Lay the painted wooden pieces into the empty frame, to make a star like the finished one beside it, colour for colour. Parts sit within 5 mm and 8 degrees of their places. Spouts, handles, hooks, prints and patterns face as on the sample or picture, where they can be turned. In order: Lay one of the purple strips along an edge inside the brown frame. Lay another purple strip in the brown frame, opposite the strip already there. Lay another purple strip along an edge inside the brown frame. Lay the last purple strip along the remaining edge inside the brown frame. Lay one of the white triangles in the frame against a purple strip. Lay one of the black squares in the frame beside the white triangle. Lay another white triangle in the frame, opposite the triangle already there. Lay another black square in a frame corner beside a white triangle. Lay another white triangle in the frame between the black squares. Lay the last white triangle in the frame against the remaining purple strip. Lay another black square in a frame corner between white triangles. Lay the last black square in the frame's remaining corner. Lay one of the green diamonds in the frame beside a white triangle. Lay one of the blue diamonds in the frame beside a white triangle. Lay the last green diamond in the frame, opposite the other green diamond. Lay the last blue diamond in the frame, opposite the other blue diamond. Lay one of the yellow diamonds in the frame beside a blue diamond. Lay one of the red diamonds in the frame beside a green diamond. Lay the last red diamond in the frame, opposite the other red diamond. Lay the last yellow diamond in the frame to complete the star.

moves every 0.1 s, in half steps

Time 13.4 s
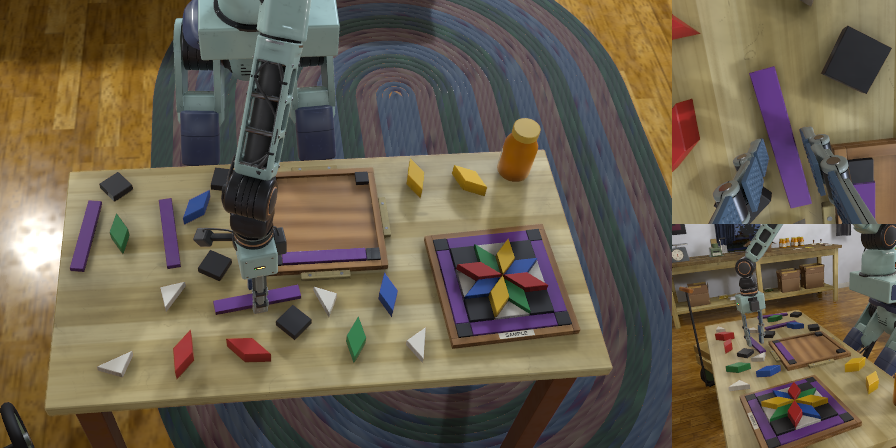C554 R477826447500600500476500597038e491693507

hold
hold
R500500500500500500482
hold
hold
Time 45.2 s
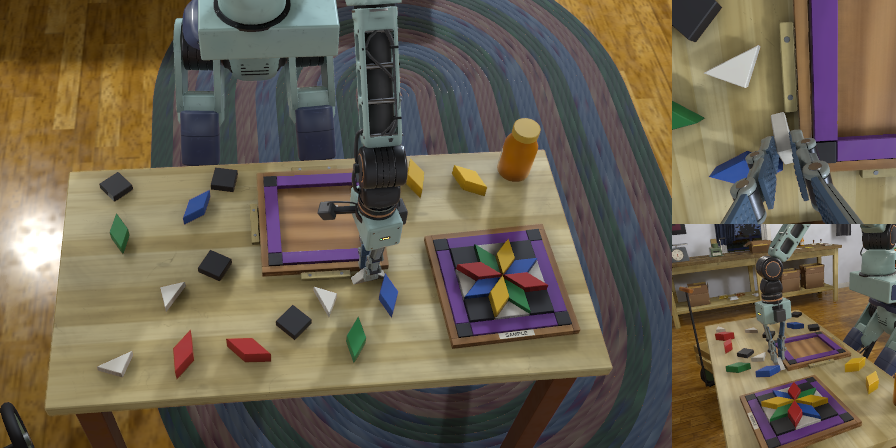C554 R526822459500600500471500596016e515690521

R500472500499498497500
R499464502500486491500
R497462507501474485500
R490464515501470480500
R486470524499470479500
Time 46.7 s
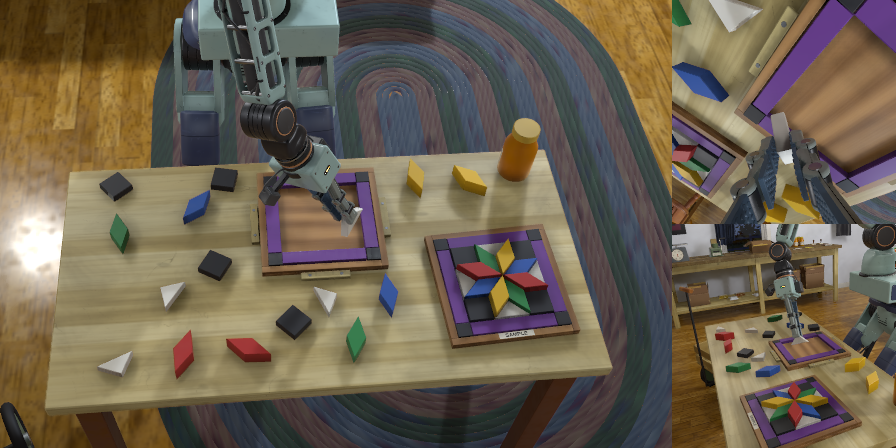C554 R514810481547588504423539550016e466673521

R477502538488472479500
R478504536486472478500
R481514531484472479500
R483526525484474479500
R489536519484476479500
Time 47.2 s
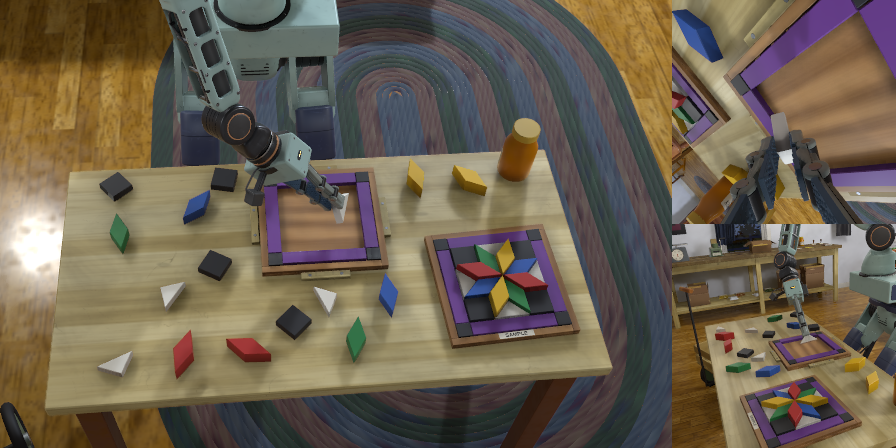C554 R509814490563578506423560523016e444680520

R493538510482476478500
R497534505480476477500
R498530504479478479500
R500520500482484482500
R500512500486488487500
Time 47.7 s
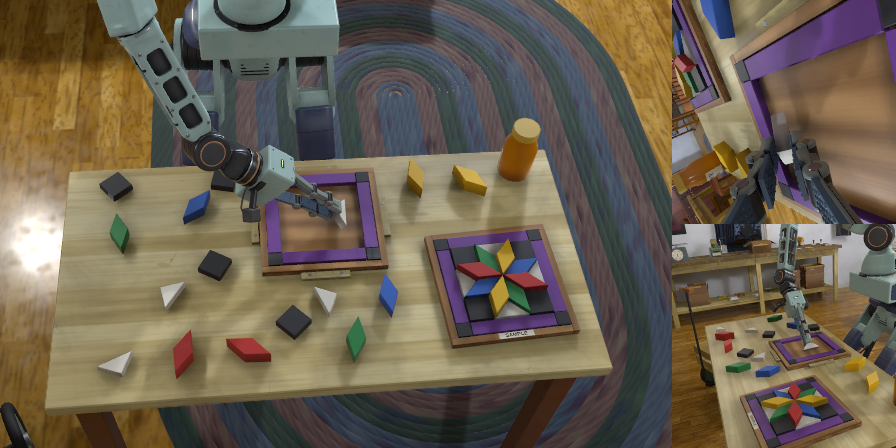C554 R508821491576565507435576498016e424698516

R500506500492492494500
hold
hold
hold
R500506500
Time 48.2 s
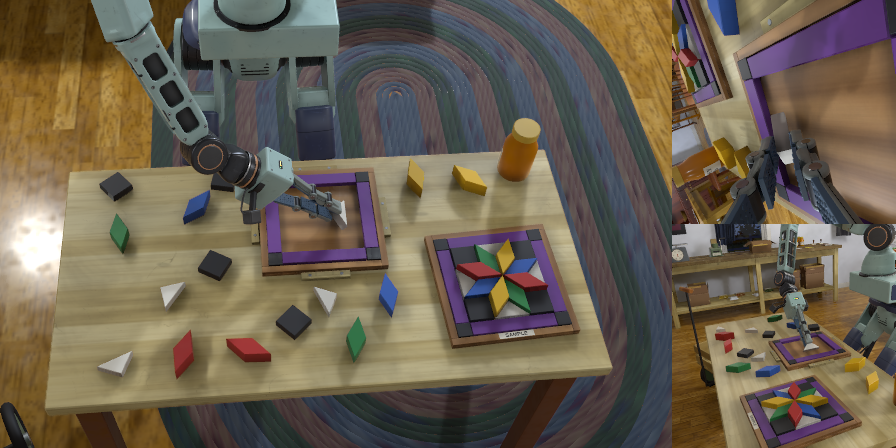C554 R508822491576564507436577494016e422701516

R500510500
R500508500
R500504500
hold
R499502502500500500510
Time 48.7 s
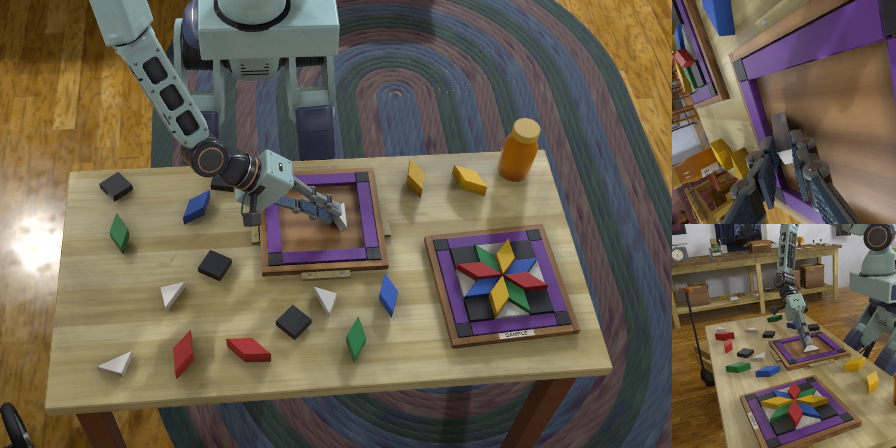C554 R508823491576564507436577494016e421702515

R496502500500500500505
R491500500
R489500499
R487500498
R486500498
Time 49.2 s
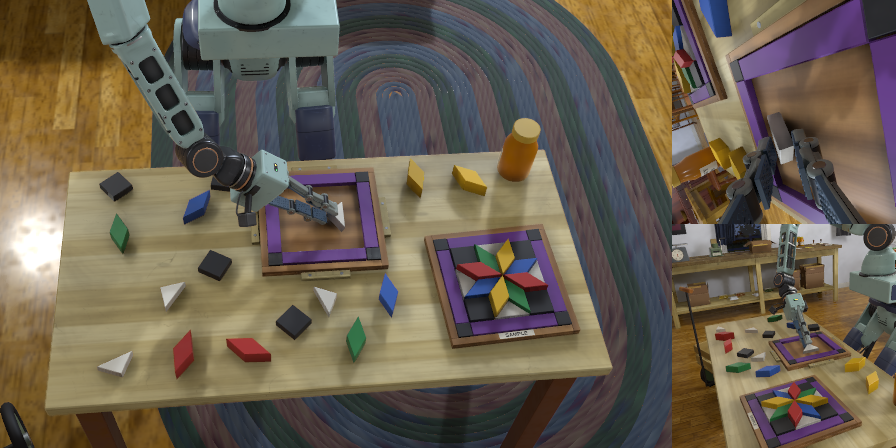C554 R506824491576564507436577494021e421702516

R483498498
R479494499
R479490499501500503500
R486490498500500513500
R498492499498500528500
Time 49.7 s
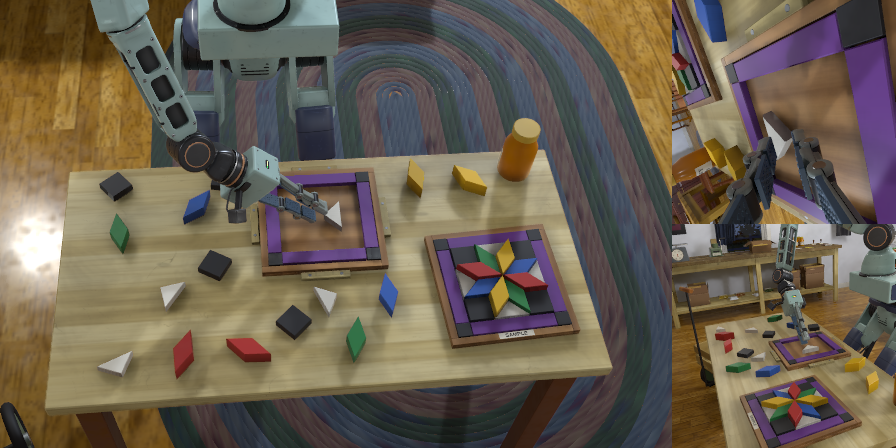C554 R501822490572569507431572494021e422698517

R504490500499500535500
R508486502498500537500
R514488502498500537500
R518490504498500537524
R521496503497500534500
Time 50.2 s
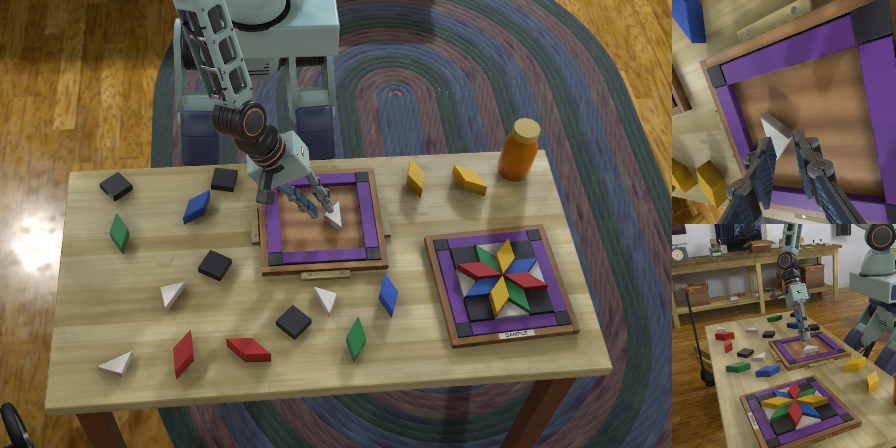C554 R504819491545589505411545493025e449679519

R521498503497500534500
R521500501498502537500
R523500502498502537500
R521500503496500536500
R514500502497500534500
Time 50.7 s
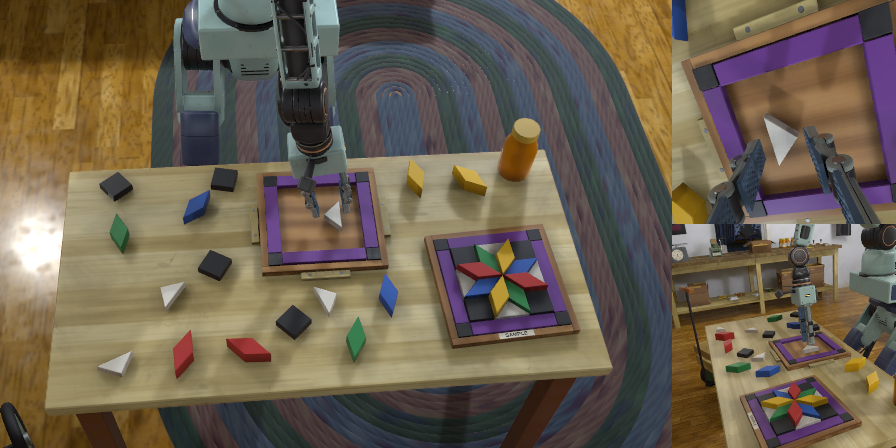C554 R509819491517598502402517493045e483671526

R510500503497500530500
R506502501498500523500
R502502501499500515500
hold
R500500500
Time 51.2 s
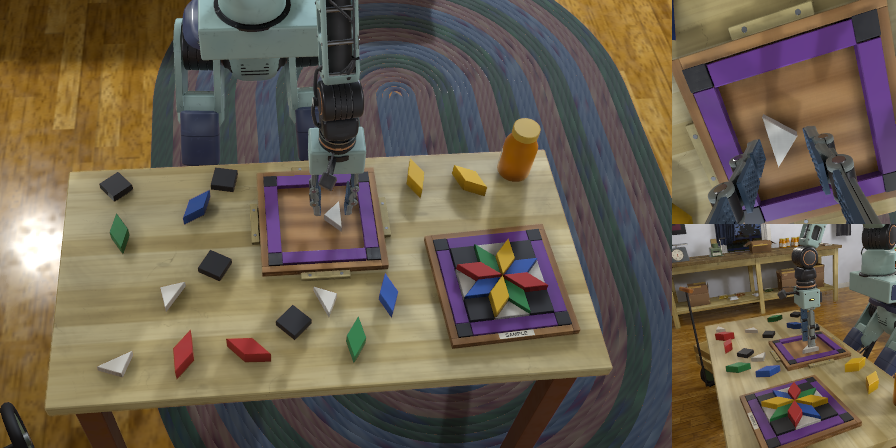C554 R510819491499600501400500493045e501672532

hold
hold
R500510500
R499518502500498500500
R501520503
R502518501
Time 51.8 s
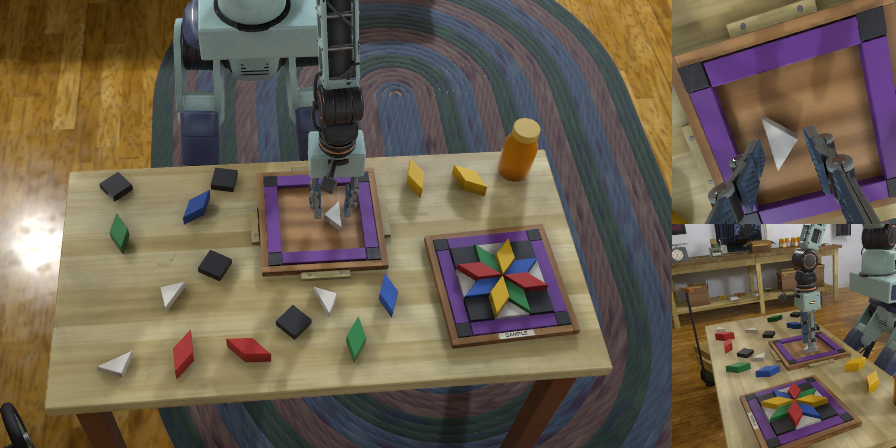C554 R510822492499600501400499492045e502673530

R500512500
hold
hold
R500500500500500500482
hold
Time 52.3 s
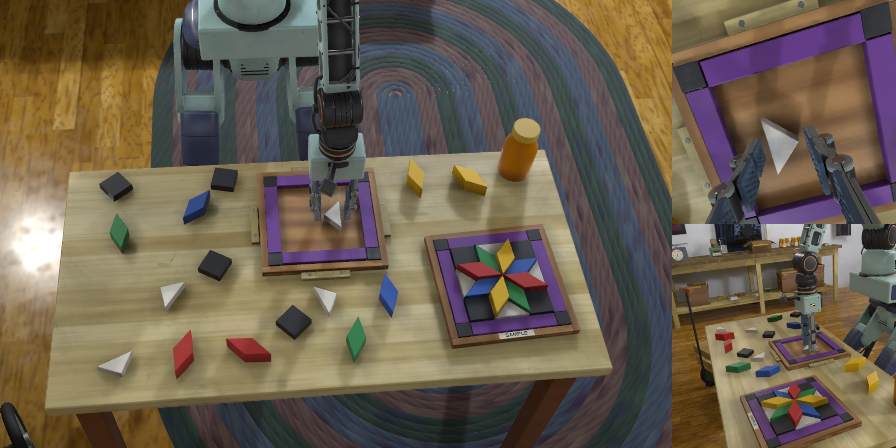C554 R510823492499600501400500492043e502674529

hold
hold
R500500500500500500493
hold
R500498500
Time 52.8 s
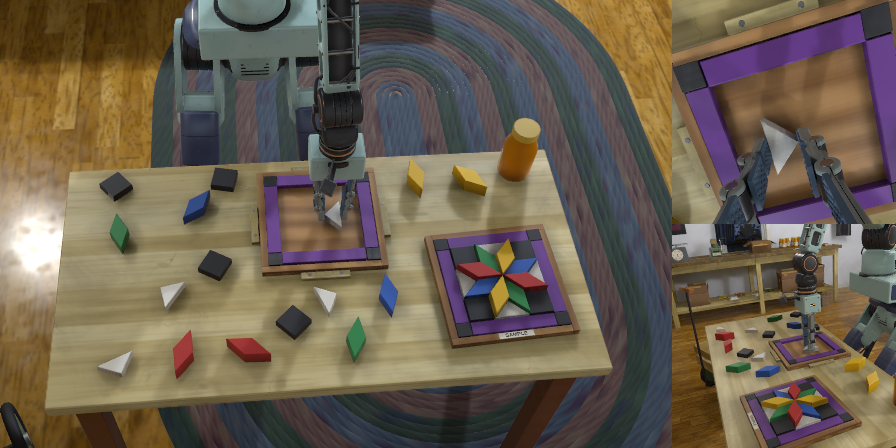C554 R510823492499600501400499492030e502674529

R500490500
R504480500
R528480502499500497500
R549486504499498497500
R547494505
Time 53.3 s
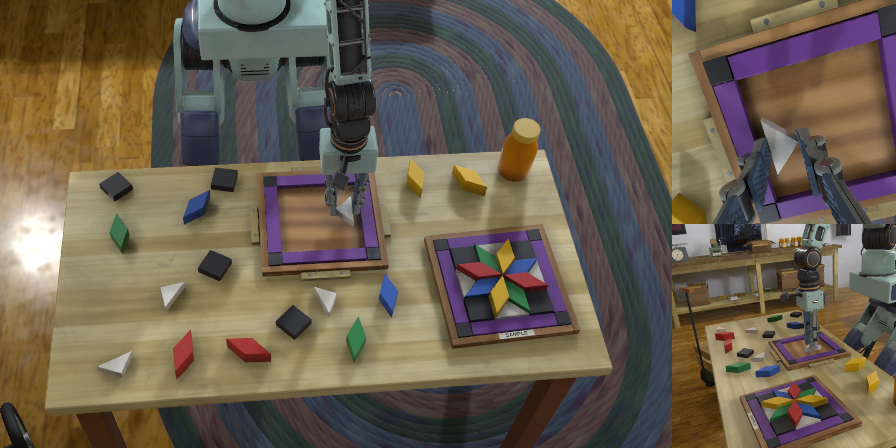C554 R517820492501600500400501491030e503672532

R533498505
R516500503501500498500
R504500500
hold
hold
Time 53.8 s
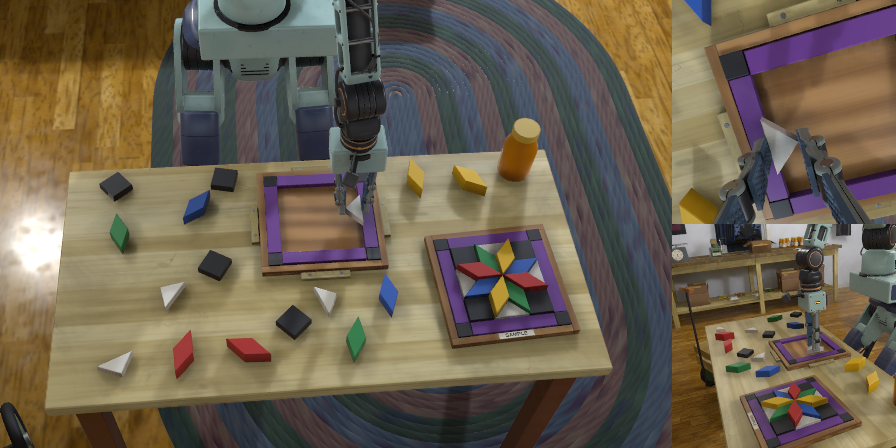C554 R520819492501600501400501491030e505673533

hold
R500504500501500498500
R499508497502500496500
R499510497
R500510500
R502510501
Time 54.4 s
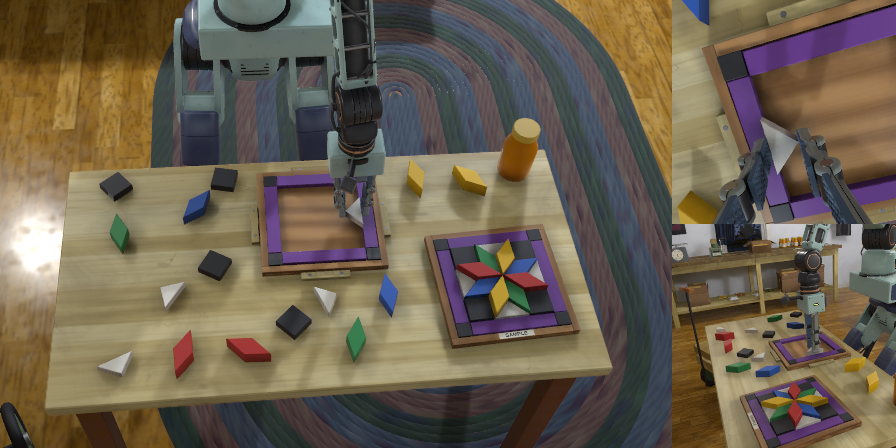C554 R520821492503600501400503492030e504674531

R500510500
R500510500
R500510500
hold
R500500500
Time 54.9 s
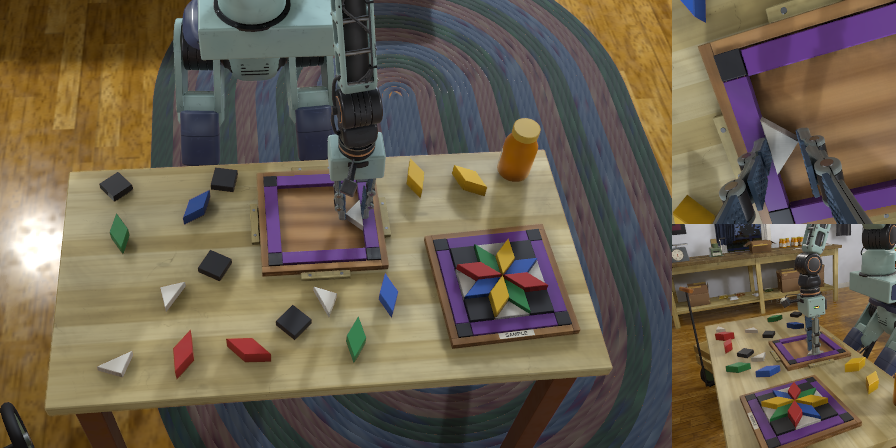C554 R520823492503600501400503492030e505675529

hold
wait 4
R498500499500500500510
R498500499500500500508
hold
hold
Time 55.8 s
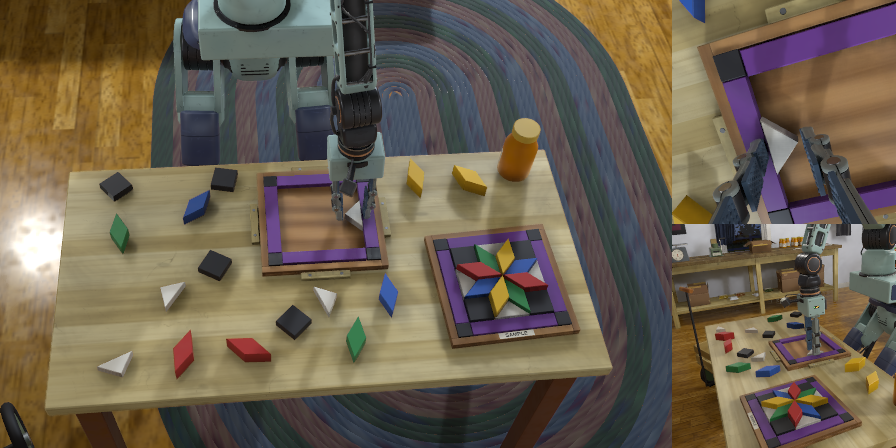C554 R520823492503600501400503492039e504675529

hold
R500490500
R498478499
R493470483500512500500
R483468461500524500520
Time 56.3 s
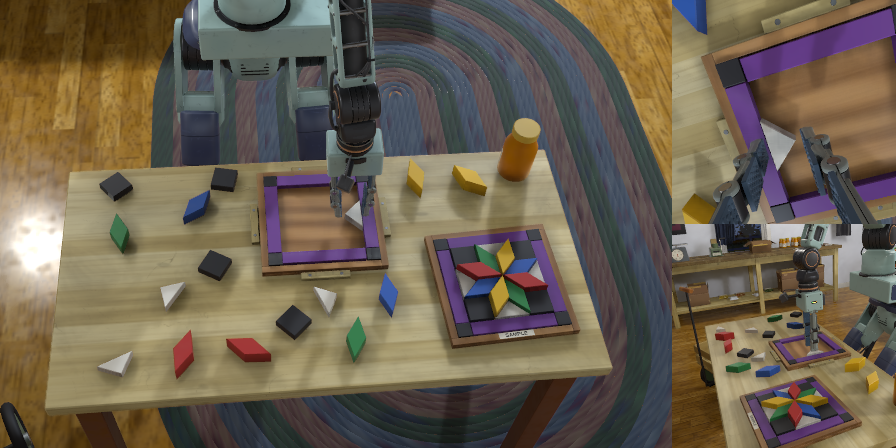C554 R519819490503600501400503497039e503673531

R472474433502530501500
R461484415501532503500
R456492403501532503500
R456494403499532502500
R455498405499532502500
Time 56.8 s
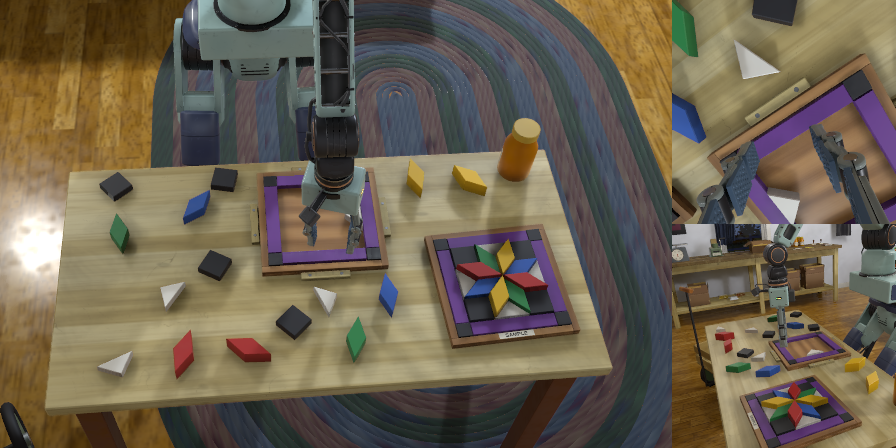C554 R508815466501600501404501527059e501678524

R454500402499534502500
R456506401499532502500
R457508404497532501500
R461512415497532501500
R469518434497530501500
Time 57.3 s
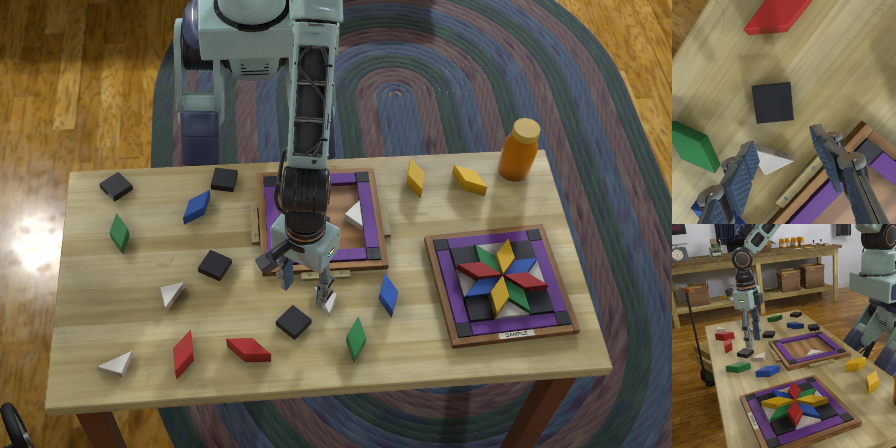C554 R498817444500600501415500552059e499691511

R481522456497528501500
R490520475497522501500
R496512489498514499500
R499506497
hold
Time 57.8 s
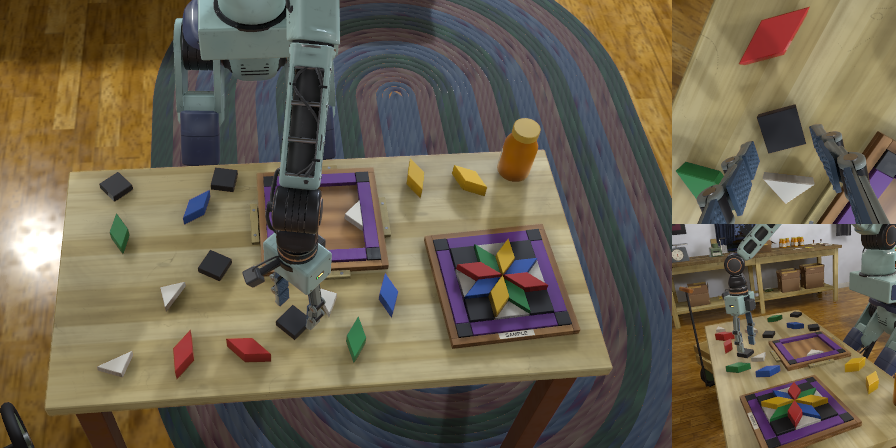C554 R495821437500600500425500566059e499697507

hold
R502510501
R502520501
R500522500
R500518500
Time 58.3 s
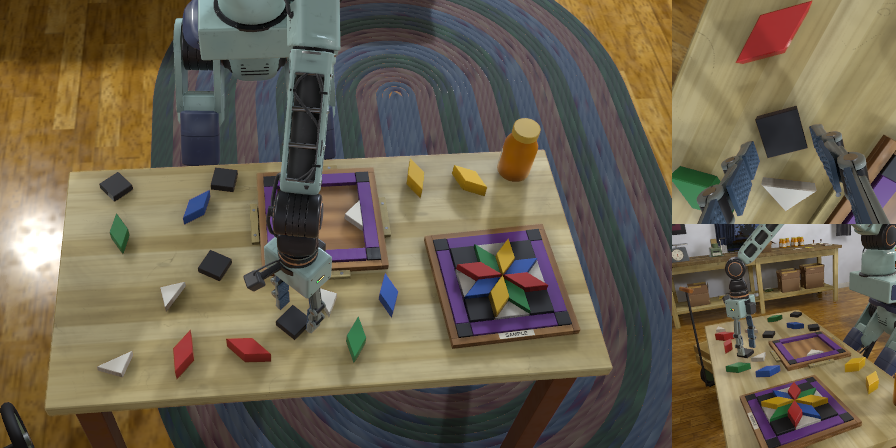C554 R495824437500600500425500566059e499699506

R499512502
hold
R500500500
R500500500499500502482
hold
